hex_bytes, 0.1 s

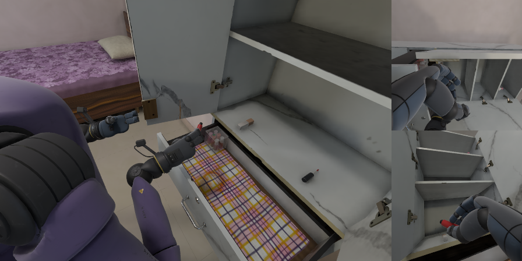R 18 408 416, 51 21 83, 70 -67 -25, 7, tips 19 28 106, 26 50 107, 7 50 107. L -203 375 449, 58 -64 -50, -78 -24 -58, 46, tips 17 -10 106, 26 -71 106, 7 -71 106. Camera 639, 3 68 73, 100 -5 0

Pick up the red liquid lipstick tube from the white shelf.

8C27577677FC900794FFF8008008008008008008008008008007FA7F680B80A7F2726800800800800800800800800800
